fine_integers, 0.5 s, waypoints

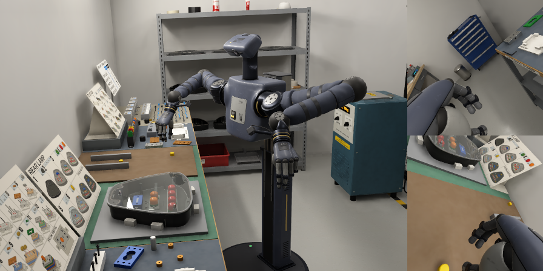R 345 -332 113, 1 0 -100, 87 50 1, 31, tips 15 24 125, 23 70 126, 6 70 126, -10 40 66, -21 39 60. L 330 573 183, 9 16 -98, -49 -85 -19, 27, tips 15 -26 124, 23 -68 126, 6 -67 126, -10 -40 66, -21 -39 60. Base. Camera 1133 1552 734, -45 -84 -29, -88 48 -4
34460,-33183,11327,15715,27068,56,3074,1534,2406,12474,2350,6979,12572,611,6982,12569,-1002,4028,6606,-2110,3932,5950,32980,57310,18277,-28559,7637,-719,2676,1506,-2572,12448,2334,-6751,12571,645,-6743,12558,-963,-4026,6592,-2147,-3910,5973,0,0,0

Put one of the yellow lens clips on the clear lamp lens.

32210,-33644,7056,14216,27999,0,3078,1545,2379,12478,2347,6941,12549,608,6948,12521,-1009,4030,6643,-2157,3927,5985,33080,57326,18282,-28559,7632,-710,2689,1516,-2509,12498,2331,-6745,12572,650,-6715,12583,-967,-4019,6594,-2082,-3889,5923,-3,0,2
